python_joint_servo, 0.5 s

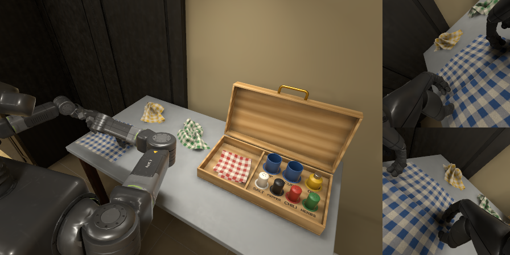R joints 79 -4 -89 73 39 -86 88, 536 112 19, 0 0 -100, 99 -16 0, 28, tips 15 25 124, 23 68 126, 6 68 125, -10 40 66, -22 39 60. L joints 68 54 -68 83 72 -53 6, 590 310 19, 0 0 -100, -93 37 0, 28, tips 15 -25 124, 24 -68 125, 6 -68 125, -10 -40 66, -21 -39 60. Torso joints 278. Base. Camera -118 -426 724, 75 24 -62, 29 -96 -1
right.servo_j([1.385, -0.075, -1.549, 1.268, 0.685, -1.502, 1.542])
right.gripper.move(0.028)
right.move_thumb(0.015, 0.025, 0.124)
right.move_index(0.023, 0.068, 0.126)
right.move_middle(0.006, 0.068, 0.125)
right.move_ring(-0.010, 0.040, 0.066)
right.move_little(-0.022, 0.039, 0.060)
left.servo_j([1.181, 0.938, -1.184, 1.445, 1.252, -0.917, 0.103])
left.gripper.move(0.028)
left.move_thumb(0.015, -0.025, 0.124)
left.move_index(0.024, -0.068, 0.125)
left.move_middle(0.006, -0.068, 0.125)
left.move_ring(-0.010, -0.040, 0.066)
left.move_little(-0.021, -0.039, 0.060)
torso.move(0.278)
base.move(0.000, 0.000, 0.000)

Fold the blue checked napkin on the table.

right.servo_j([1.370, -0.081, -1.557, 1.249, 0.674, -1.487, 1.541])
right.move_thumb(0.015, 0.025, 0.125)
right.move_middle(0.006, 0.068, 0.126)
right.move_little(-0.022, 0.039, 0.059)
left.servo_j([1.168, 0.931, -1.186, 1.430, 1.249, -0.900, 0.096])
left.move_little(-0.021, -0.040, 0.060)
